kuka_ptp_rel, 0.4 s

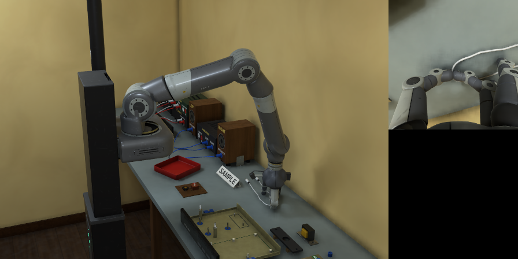R joints 18 65 16 96 -42 26 -52, 597 -36 811, 1 3 -100, 38 93 3, 0, tips 0 -11 159, 30 103 172, 0 7 162, -30 103 173. Torso joints 921. Base. Camera -293 -1682 1860, 29 89 -36, 95 -31 0

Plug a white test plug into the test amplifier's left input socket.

PTP_REL {A1 5.52, A2 -1.26, A3 -0.88, A4 3.69, A5 -0.82, A6 -2.87, A7 -2.87}
SET_ring({ring_x 0.0, ring_y -2.2, ring_z 1.4})
